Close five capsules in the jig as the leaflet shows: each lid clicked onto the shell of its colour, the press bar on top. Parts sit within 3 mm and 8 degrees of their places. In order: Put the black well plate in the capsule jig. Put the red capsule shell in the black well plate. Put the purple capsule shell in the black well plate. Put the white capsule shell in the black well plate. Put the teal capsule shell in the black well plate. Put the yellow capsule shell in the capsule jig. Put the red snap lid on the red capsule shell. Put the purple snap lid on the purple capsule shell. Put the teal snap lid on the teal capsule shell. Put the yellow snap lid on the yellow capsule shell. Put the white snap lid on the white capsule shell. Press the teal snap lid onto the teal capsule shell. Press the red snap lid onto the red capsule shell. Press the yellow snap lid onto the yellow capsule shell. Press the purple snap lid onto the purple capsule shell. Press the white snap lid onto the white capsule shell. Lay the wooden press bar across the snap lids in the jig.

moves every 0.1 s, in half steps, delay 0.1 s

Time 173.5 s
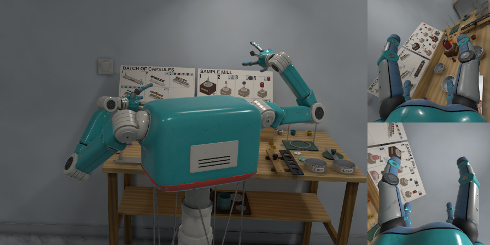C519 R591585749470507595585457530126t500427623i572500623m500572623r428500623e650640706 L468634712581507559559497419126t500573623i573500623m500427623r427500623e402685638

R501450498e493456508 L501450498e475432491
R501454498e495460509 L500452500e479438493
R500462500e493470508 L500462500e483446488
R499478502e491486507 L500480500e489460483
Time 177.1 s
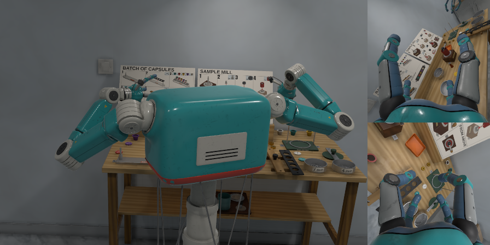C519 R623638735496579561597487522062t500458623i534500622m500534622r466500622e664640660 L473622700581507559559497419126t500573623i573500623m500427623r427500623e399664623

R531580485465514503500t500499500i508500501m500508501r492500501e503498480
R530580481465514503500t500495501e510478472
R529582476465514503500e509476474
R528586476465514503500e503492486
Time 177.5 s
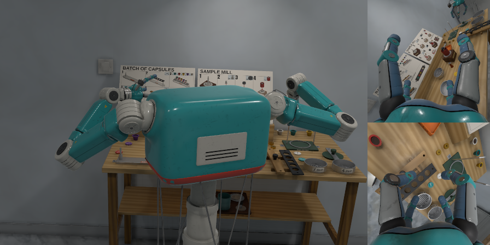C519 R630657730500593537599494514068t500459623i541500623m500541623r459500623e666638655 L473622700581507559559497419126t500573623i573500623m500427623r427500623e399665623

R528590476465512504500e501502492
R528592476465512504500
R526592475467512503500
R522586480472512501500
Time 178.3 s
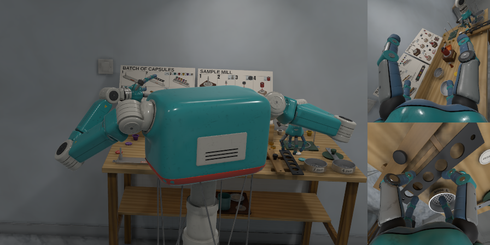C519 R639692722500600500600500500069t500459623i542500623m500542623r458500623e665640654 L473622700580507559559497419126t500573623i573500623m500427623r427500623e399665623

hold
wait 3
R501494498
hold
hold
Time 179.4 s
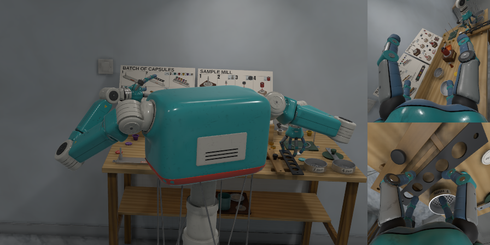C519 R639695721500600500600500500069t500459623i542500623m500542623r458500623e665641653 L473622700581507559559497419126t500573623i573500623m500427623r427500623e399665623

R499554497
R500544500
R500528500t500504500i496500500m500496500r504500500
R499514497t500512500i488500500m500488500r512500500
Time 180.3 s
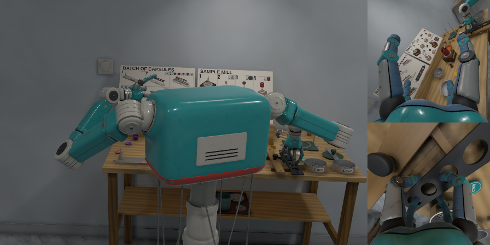C519 R639706721500600500600500499049t500469624i534500624m500532624r465500624e663647653 L473622700581507559559497419126t500573623i573500623m500427623r427500623e399665623

R500500500i483500494r517500494
R500494500i484500495m500488496
R500478500
R498458499 L498498499
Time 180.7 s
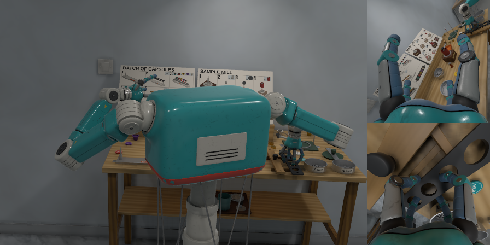C519 R639707721500600500600500499047t500470622i534500623m500531622r466500623e663647653 L473622700581507559559497419126t500573623i573500623m500427623r427500623e399665623

R488436498500496500500 L482496498
R470422496500490500500 L462496499
R439430498500482500500e506472530 L436494501500494500500
R414448497500476500500e500480547 L415492500500488500500
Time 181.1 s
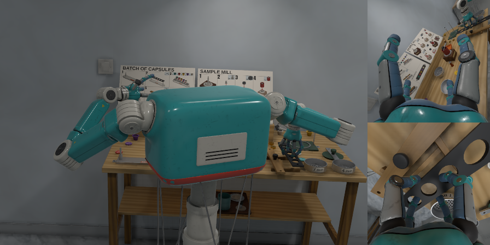C519 R636694721500600500600501503047t500470622i534500623m500531622r466500623e664642654 L469622700580507559559497419126t500573623i573500623m500427623r427500623e398664621

R399466496500476500500e496486560 L404492496500482500500
R393480496500476500500e487496574 L400492490500478500500
R391488496500474500500e480502580 L400490484500476500500
R391492496501472503500 L402490478500476500500
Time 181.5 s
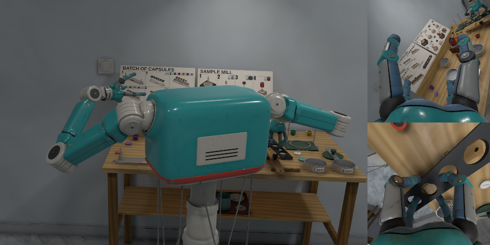C519 R614686720500600500598500521047t500470622i534500623m500531622r466500623e663639667 L448620700572507569569497428126t500573623i573500623m500427623r427500623e394663609

R391496496501470503500 L402492472500474500500
R389496497499470502500e446526598 L404492466500474500500
R389496497499470502500e438522599 L406490459500474500500
R391494496499470502500e428516596 L408490455500474500500
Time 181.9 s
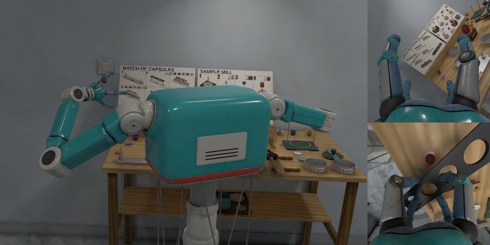C519 R590686720500600500591500542047t500470622i534500623m500531622r466500623e654642688 L426619694558508581582497443126t500573623i573500623m500427623r427500623e393661595

R391494496501470503500e419514592 L415492451500478500500
R391496496501470503500e409504589 L426492453502480501500
R391496496500470500500e403500582 L444494466500486500500
R392494494500470500500e398496574 L464494477500492500500
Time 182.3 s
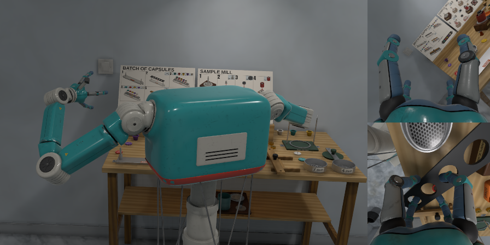C519 R566686719500600500579500561047t500470622i534500623m500531622r466500623e636645708 L406617684542507590591497458126t500573623i573500623m500427623r427500623e395661583

R392494494499470502500e396488565 L481496487
R394494494499470502500e396488555
R392496494501470503500e391498540
R392496494502470501500e390500529
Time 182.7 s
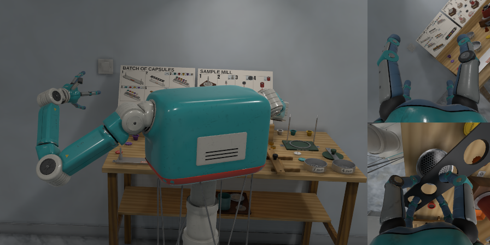C519 R542686718500600500563500578047t500470622i534500623m500531622r466500623e613643723 L401617681539507592592497461126t500573623i573500623m500427623r427500623e395661580

R392494494500470500500e393482526
R394496494500472500500e394476518
R394496494501472503500
R394496493501472503500
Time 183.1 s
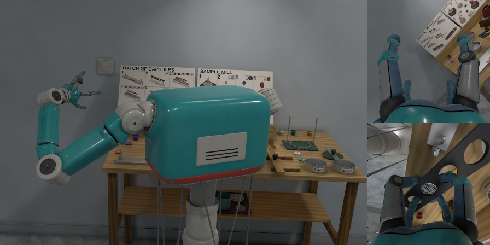C519 R518686718501600500544500590047t500470622i534500623m500531622r466500623e588640729 L401617681539507592592497461126t500573623i573500623m500427623r427500623e395661580

R394496493499472502500
R392496494500474500500
R392496494502474501500
R394498493501474503500
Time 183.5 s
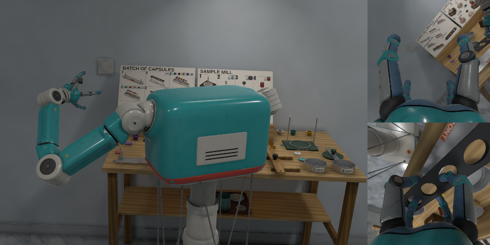C519 R494685717500600499524500597047t500470622i534500623m500531622r466500623e564638726 L401617681539507592592497461126t500573623i573500623m500427623r427500623e396661580

R400504495499478502500
R408508495500480500500t500507498i484499495r517499495
R432512495502484501500i484499495r517499495
R461512497501490503500i484499495r517499495
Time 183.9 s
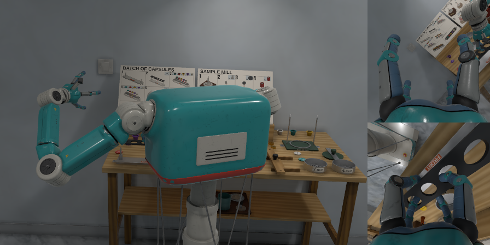C519 R471687716501600499507501600047t500470622i534500623m500531622r466500623e543634717 L401617681539507592592497461126t500573623i573500623m500427623r427500623e396661580

R484506498i484499495r517499495
Ri484499495r517499495
Ri484499495r517499495
Ri484498495r517498495
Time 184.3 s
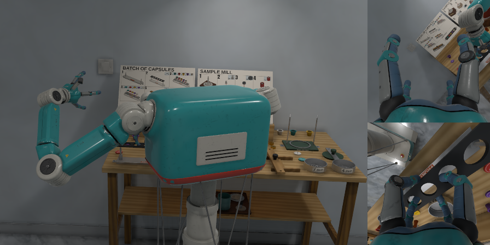C519 R466689716500600500502500600047t500470622i534500623m500531622r466500623e538634713 L401617682539507592592497461126t500573623i573500623m500427623r427500623e396661580

Ri484498495r517498495
Ri484498495r517498495
Ri484498495r517498495 L501496498
Ri484498495r517498495 L501496496
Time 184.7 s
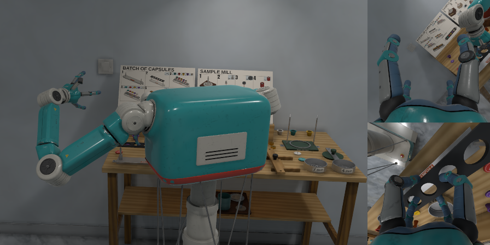C519 R466689716500600500502500600047t500470622i534500623m500531622r466500623e538634713 L401617681539507592592497461126t500573623i573500623m500427623r427500623e396661580

Ri484498495r517498495
Ri484498495r517498495
Ri484498495r517498495 L503496499
Ri484498495r517498495
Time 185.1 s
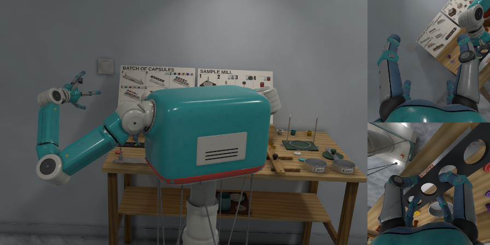C519 R466689716500600500502500600047t500470622i534500623m500531622r466500623e538634713 L401617681539507592592497461126t500573623i573500623m500427623r427500623e396661580

R501500503i484498495r517498495
R502506507i484498495r517498495 L501498498
R503510510499502497500i484498495r517498495
R502510511i484498495r517498495
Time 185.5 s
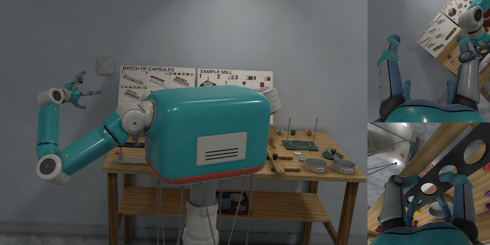C519 R466690717500600500502500600047t500470622i534500623m500531622r466500623e538634713 L401617681539507592592497461126t500573623i573500623m500427623r427500623e395661580

R501510509500502500500i484498495r517498495
R502512505500502500500i484498495r517498495
R501512503i484498495r517498495
R500514500i484498495r517498495
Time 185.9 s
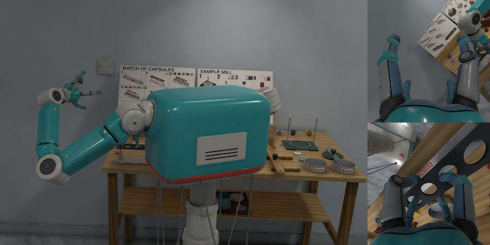C519 R467693719501600499504501600047t500470622i534500623m500531622r466500623e538635712 L401617681539507592592497461126t500573623i573500623m500427623r427500623e395661580

R501520498i484498495r517498495
R501528498i484498495r517498495
R501530498i484498495r517498495
R501528498i484498495r517498495
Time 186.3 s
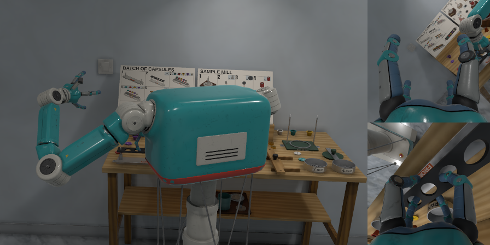C519 R467698719501600499504501600047t500470622i534500623m500531622r466500623e537638711 L401617681539507592592497461126t500573623i573500623m500427623r427500623e395661580

R500520500t500504499i492499498m500494499r509499498
Rt500501500i499500500m500499500r501500500
R501498498t500499500i501500500m500502500r499500500
Rt500497500i503500500m500503500r497500500
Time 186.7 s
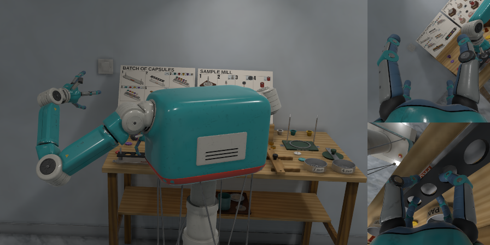C519 R467703719501600499504501600048t500469622i534500623m500531622r466500623e537640709 L401617681539507592592497461126t500573623i573500623m500427623r427500623e395661580

Rt500496500i504500500m500503500r497500500
Rt500493500i506500500m500506500r494500500
Rt500493500i504500500m500506500r496500500
hold
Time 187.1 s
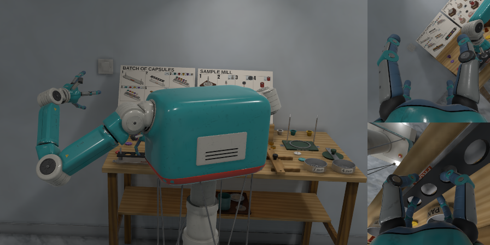C519 R467703719501600499504501600056t500465622i538500623m500535622r462500623e537640709 L401617681539507592592497461126t500573623i573500623m500427623r427500623e395661580

Rt500497501m500503501
hold
R500488500
R500472500e501482509
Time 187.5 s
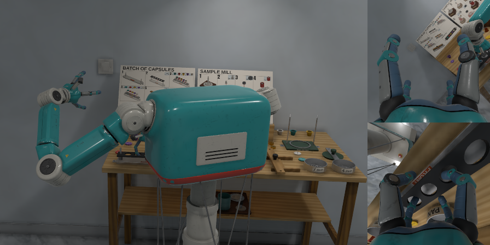C519 R467703719501600499504501600067t500460623i541500623m500540623r460500623e537640709 L401617681539507592592497461126t500573623i573500623m500427623r427500623e395661580

R506450500t500505500i495500500m500495500r505500500
R515432499
R535430502501502503500t500505500m500495500r505500500
R566442504505502504500t500505500i495500500m500495500r505500500
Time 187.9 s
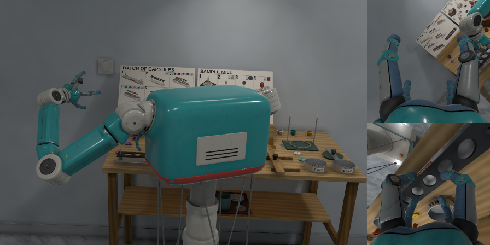C519 R468693719501600499504501600061t500463623i538500623m500537623r462500623e539635713 L401617681539507592592497461126t500573623i573500623m500427623r427500623e396661580

R589462506505502504500t500505500i495500500m500495500r505500500
R600482505505504504500e602506549
R604498505505504504500t500503499i497500499m500496499r504500499
R604506505505502504500t500507498i491500498m500490497r509500498
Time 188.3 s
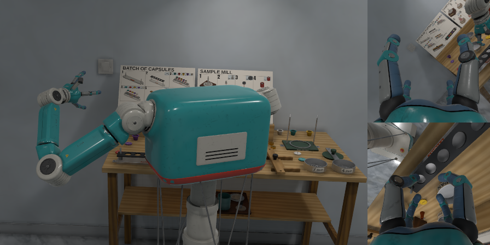C519 R486685720497600503506497600050t500468623i533500623m500532623r468500623e558635725 L401617681539507592592497461126t500573623i573500623m500427623r427500623e396661580

R602510506505502504500t500501500i499500500m500499500r501500500
R602512506505502504500t500499501m500502501
R602512506505502504500
R602512506505504504500e609502496
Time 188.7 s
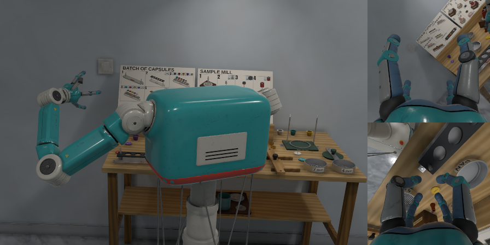C519 R509687722494600508508493599044t500471623i529500622m500528623r471500622e582638729 L401617681539507592592497461126t500573623i573500623m500427623r427500623e395661580

R602512506507504505500t500499500e612496489
R602512504507504505500e613492480
R602512504505502504500e614486472
R602512506505502504500e611480463
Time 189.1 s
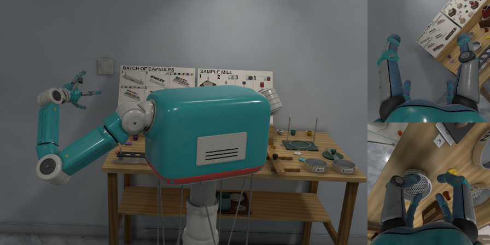C519 R532690723490599513511488599048t500469623i531500623m500531623r470500623e607638727 L401617681539507592592497461126t500573623i573500623m500427623r427500623e395661580

R602512506507504505500e612474453
R602512506507504505500e608464445
R602514506505502504500
R600514505505502504500
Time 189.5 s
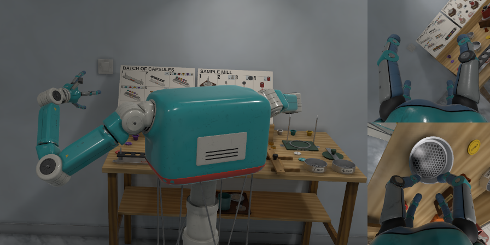C519 R554693724487598518513484598048t500469623i531500623m500531623r470500623e632632717 L401617681539507592592497461126t500573623i573500623m500427623r427500623e395661580

R598512505505502504500
R594512503505502504500
R577510504503502503500
R554506504501502503500
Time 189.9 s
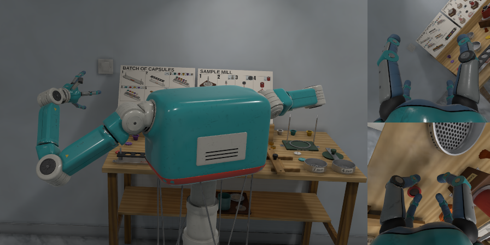C519 R576696725484596521515481597048t500469623i531500623m500531623r470500623e650619701 L401617681539507592592497461126t500573623i573500623m500427623r427500623e395661580

R531502502
hold
R503498499
hold
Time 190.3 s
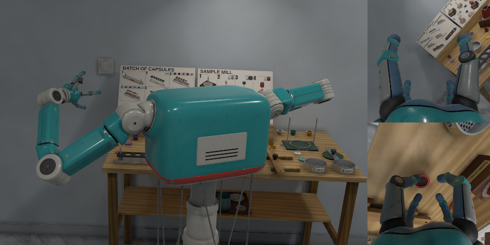C519 R584697726483596522516481597048t500469623i531500623m500531623r470500623e654613696 L401617681539507592592497461126t500573623i573500623m500427623r427500623e395661580

hold
R503510497
R506522494
R506532494502502501500
R504536495t500504500i497500501m500495500r503500501
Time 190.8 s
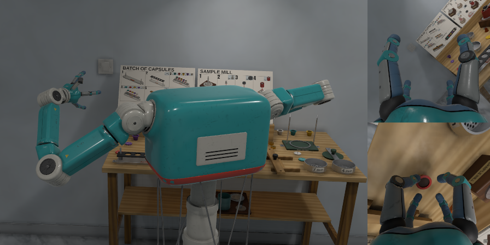C519 R585700725484596522516480597048t500469623i531500623m500531623r470500623e654614696 L401617681539507592592497461126t500573623i573500623m500427623r427500623e395661580

R503530497t500505500i491500501r504500501
R501518498t500505500i493500500m500494500r505500500
R500508500t500505500i494500500m500494500r506500500
R500504500i498500500m500497500
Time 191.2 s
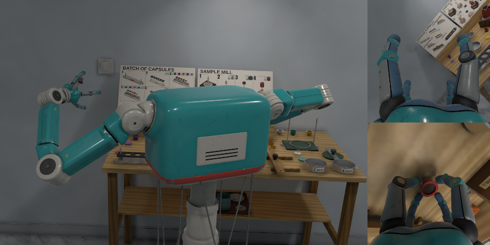C519 R585707725484596523517480597038t500474623i524500623m500526623r473500624e654619696 L401617681539507592592497461126t500573623i573500623m500427623r427500623e395661580

Rt500504499i493500498m500494498r507500498
Rt500502500i498500500m500498500r503500500
Rt500503499i495500498m500494498r505500498
R501494498t500499500i501500500m500501500r499500500
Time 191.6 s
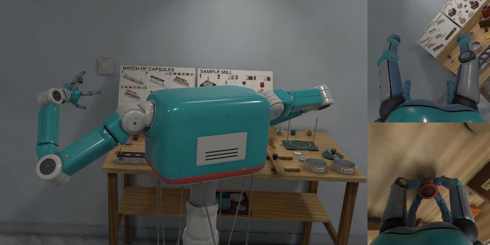C519 R586708725484596523517480596030t500478623i520500623m500521623r479500623e654620696 L401617681539507592592497461126t500573623i573500623m500427623r427500623e395661580

R501482498t500503499i495500498m500496498r505500498
R498466499498500499500t500507498i491500497m500492497r509500497
R492450497492498493500t500509497i488500495m500489496r512500495
R483438494484498486500t500507497
